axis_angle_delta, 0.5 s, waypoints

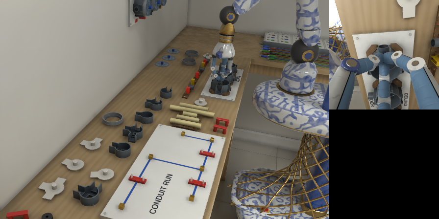R 376 144 88, -1 10 -99, 81 -58 -7, 0, tips 0 -7 146, 7 2 145, -7 5 146. Base. Camera 255 1476 655, 22 -84 -49, -96 -28 5

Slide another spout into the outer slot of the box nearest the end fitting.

position: 0.0 -0.1 -1.5; rotation: 0.58 -0.05 -0.81 0.6; thumb: 0.0 1.3 -0.7; index: -1.5 -0.7 -1.0; middle: 1.5 -1.0 -1.1
base: 0.0 0.0 0.0
